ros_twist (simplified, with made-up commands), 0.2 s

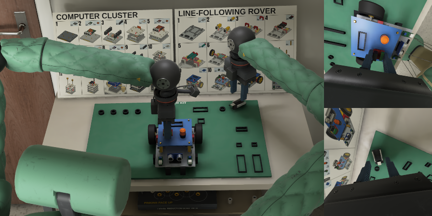R 886 -253 67, 0 0 -100, -70 -71 0, 42. L 627 -65 99, 0 0 -100, -98 -20 0, 29. Camera -556 -355 1190, 75 19 -64, 21 -98 -4

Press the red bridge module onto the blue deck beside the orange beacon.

right_twist: {linear: {x: 0.000, y: 0.000, z: 0.000}, angular: {x: 0.00, y: 0.00, z: 0.00}}
right_gripper: {position: 0.042}
left_twist: {linear: {x: -0.002, y: 0.001, z: -0.021}, angular: {x: 0.00, y: 0.00, z: 0.00}}
left_gripper: {position: 0.001}
